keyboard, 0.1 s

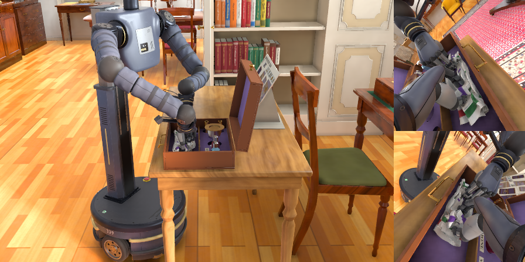R -66 713 1507, 0 100 3, -1 -3 100, 32, tips 15 24 124, 24 71 125, 6 71 125, -10 40 62, -21 39 56. L -70 712 1623, 0 100 0, -1 0 100, 27, tips 15 -24 124, 24 -66 127, 6 -67 125, -10 -41 61, -21 -40 56. Base. Camera 742, -1 39 92, 100 2 0

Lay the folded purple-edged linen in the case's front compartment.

R> r1 s1 z13 ring 0 -1 1 L> w1 z21 index -1 -3 -2 ring 0 -1 1 little 0 1 0
